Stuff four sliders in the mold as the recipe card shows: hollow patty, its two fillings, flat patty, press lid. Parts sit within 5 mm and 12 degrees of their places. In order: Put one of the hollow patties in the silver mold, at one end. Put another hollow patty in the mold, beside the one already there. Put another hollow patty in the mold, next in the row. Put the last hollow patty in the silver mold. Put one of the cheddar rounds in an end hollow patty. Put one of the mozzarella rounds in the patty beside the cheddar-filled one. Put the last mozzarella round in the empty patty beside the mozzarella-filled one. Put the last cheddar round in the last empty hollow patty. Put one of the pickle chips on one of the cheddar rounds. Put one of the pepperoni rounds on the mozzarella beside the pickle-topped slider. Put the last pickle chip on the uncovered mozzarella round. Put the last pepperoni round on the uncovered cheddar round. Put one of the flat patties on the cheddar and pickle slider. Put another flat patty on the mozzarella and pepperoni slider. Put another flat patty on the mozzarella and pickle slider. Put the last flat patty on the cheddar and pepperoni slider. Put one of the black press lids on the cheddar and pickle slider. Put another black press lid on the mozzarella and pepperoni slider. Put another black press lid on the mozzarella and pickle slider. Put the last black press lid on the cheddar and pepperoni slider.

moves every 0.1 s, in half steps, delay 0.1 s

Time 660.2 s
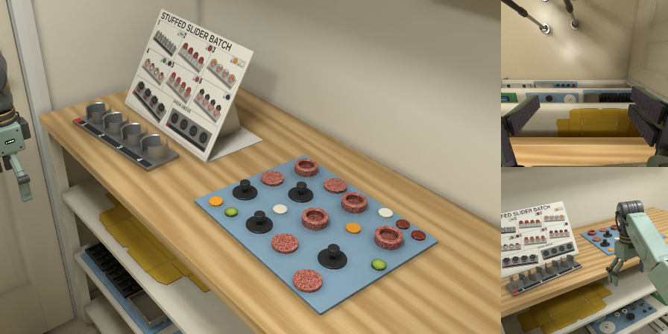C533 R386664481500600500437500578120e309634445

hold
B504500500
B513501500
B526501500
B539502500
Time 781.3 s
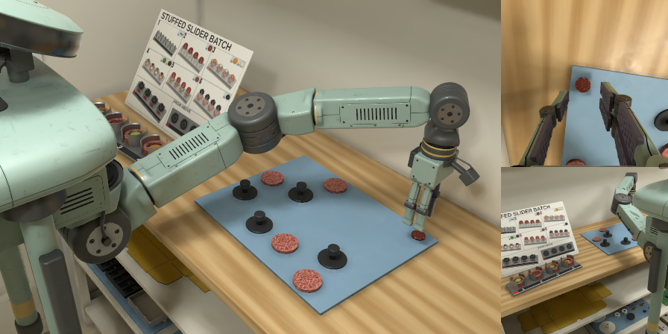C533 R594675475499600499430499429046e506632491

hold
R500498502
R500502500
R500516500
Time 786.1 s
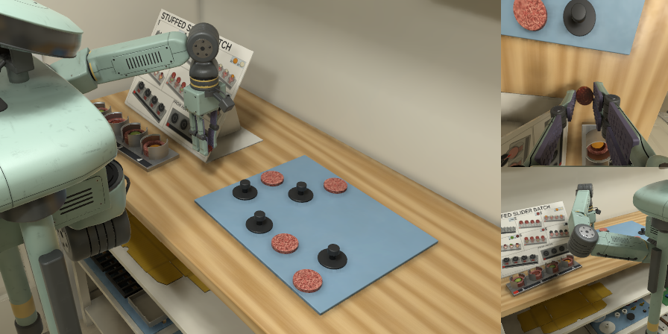C533 R476668533501600500430500429025e392632522

R407502559e437502457
R405504561e439494451
R405508559e447494453
R409512557
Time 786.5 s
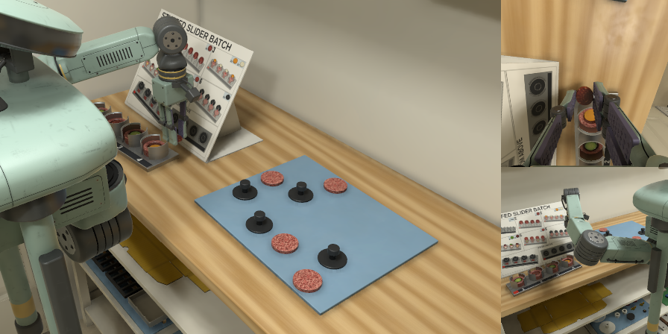C533 R457669546501600499430500429025e378631512

R433516543
R458516527
R482510512
hold
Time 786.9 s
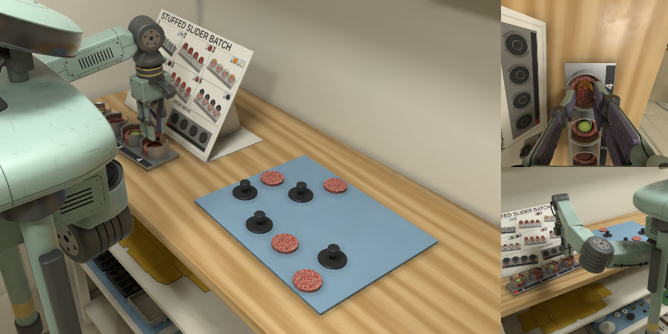C533 R445672554501600499430500429025e371634507

hold
hold
R500506500
R500512500
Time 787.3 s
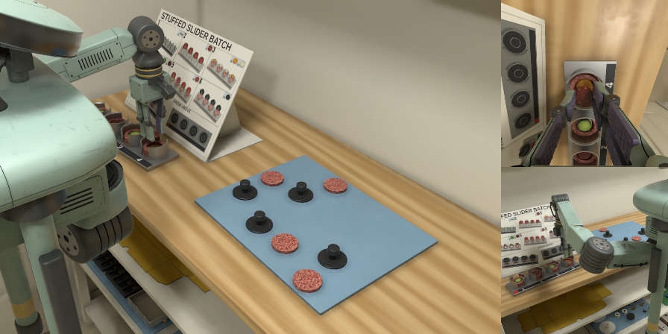C533 R445672554500600500430500429025e371634507

R500516500
R500514500
R500510500
R500506500500500500520
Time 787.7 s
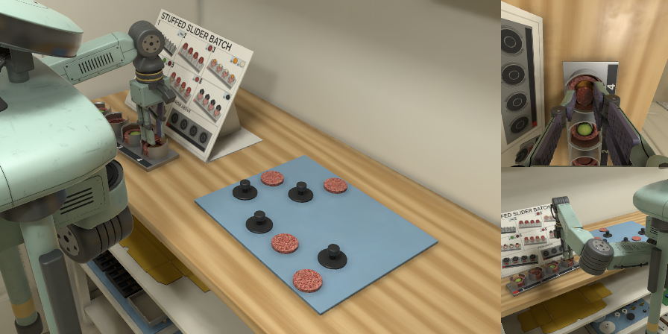C533 R445675554500600500430500429025e371635507

hold
hold
hold
hold
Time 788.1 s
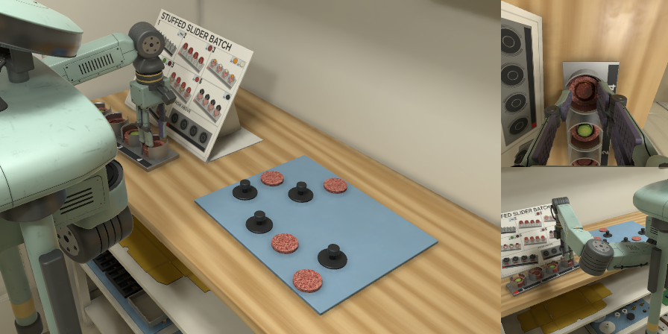C533 R445675554500600500430500429042e371636507

hold
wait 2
R504484496500500500526
R512472490
R538470467
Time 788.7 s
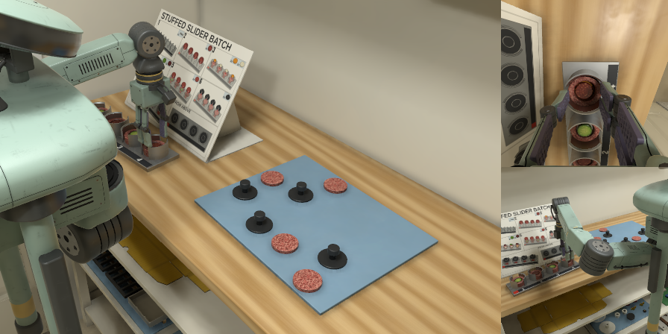C533 R445674554500600500430500429047e371635507

R565478445
R581488431
R583494431
R585498435
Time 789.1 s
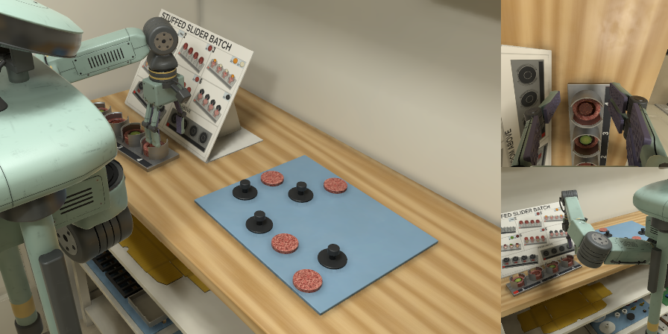C533 R456670544500600500430500429072e376630509

R591500437e554468527
R595502447e567470533
R599502456e581498551
R604504470e589512557
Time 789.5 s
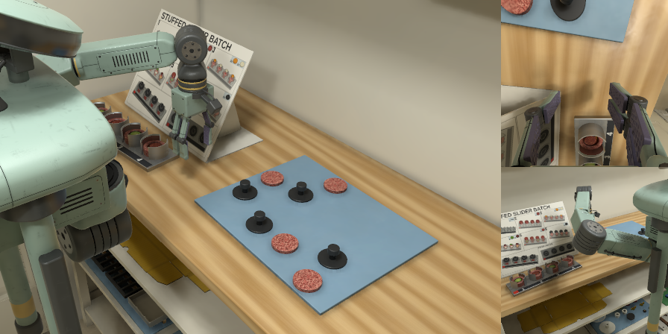C533 R474669531499600500430500429072e387624515

R606508480
R608508490
R610510496
R610514500
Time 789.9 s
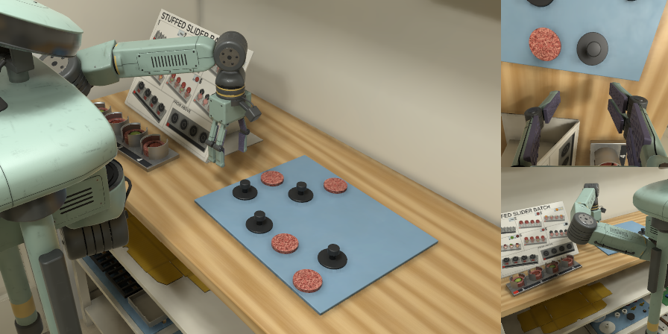C533 R496670526499600500430499429072e407624525

R604518502
R578520503
R546518503
R520510504
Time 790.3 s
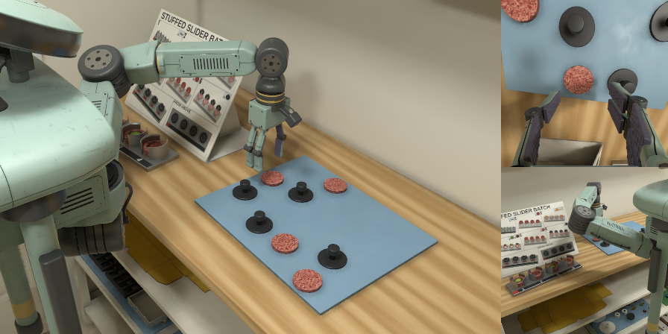C533 R516674526499600499430499429072e427624529

hold
R500500500
hold
hold
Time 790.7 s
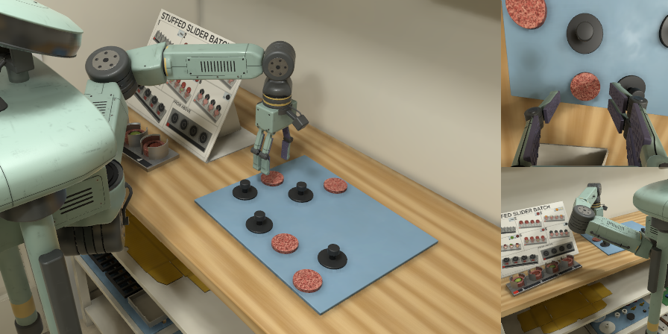C533 R519675527500600500430500429072e429625529

hold
R500516500
R498532500
R498540500
R500536500
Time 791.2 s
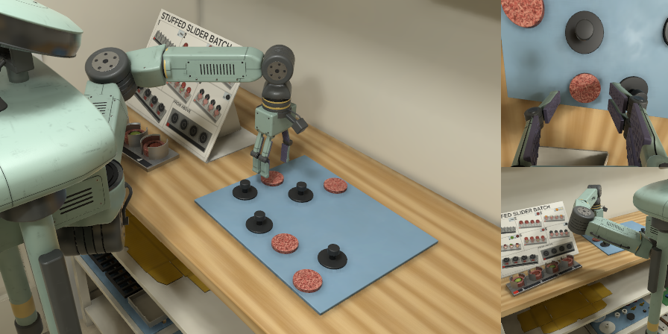C533 R518678527500600500430500429072e429626530

R500528500
R500520498
R500510500
R500506500
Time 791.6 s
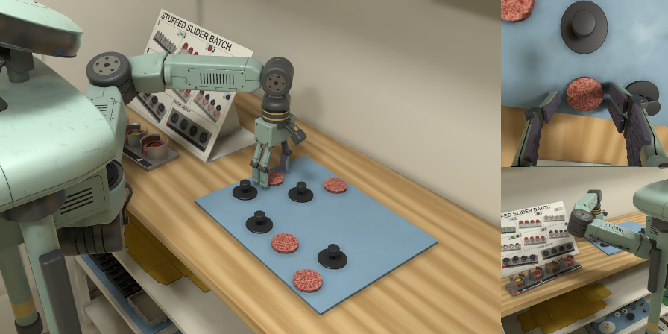C533 R518684526500600500430500429072e428629531

hold
hold
R500500500500500500482
hold
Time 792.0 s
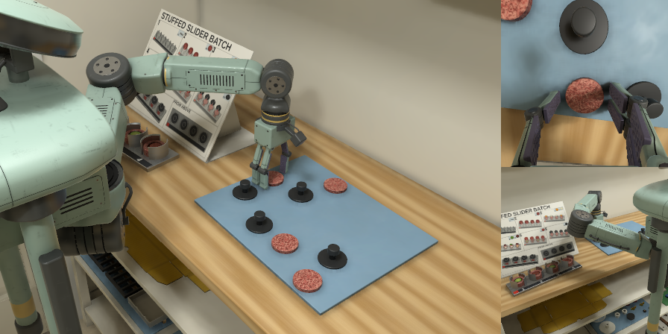C533 R518685526500600500430500429072e428629531

hold
hold
hold
R500500500500500500497
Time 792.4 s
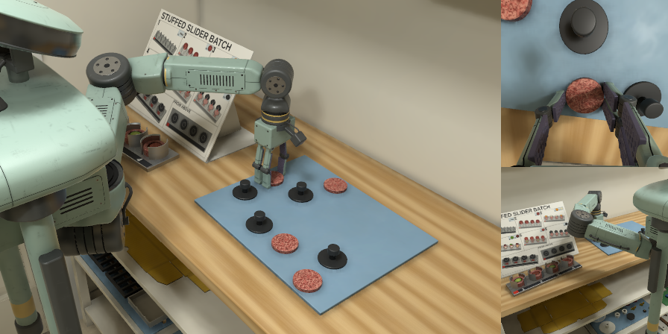C533 R518685526500600500430500429054e428629531

hold
hold
R500500500500500500490
R500500500500500500490
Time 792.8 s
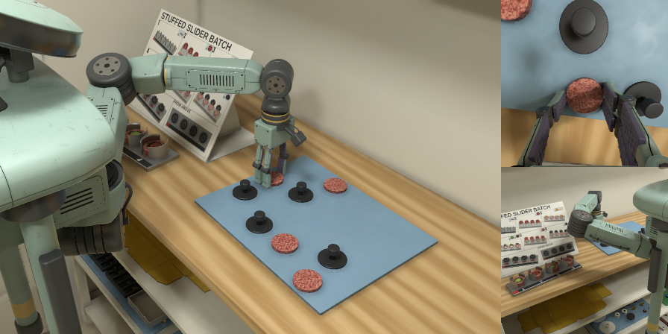C533 R518685526500600500430500429053e428629531

hold
R500500500500500500510
hold
hold
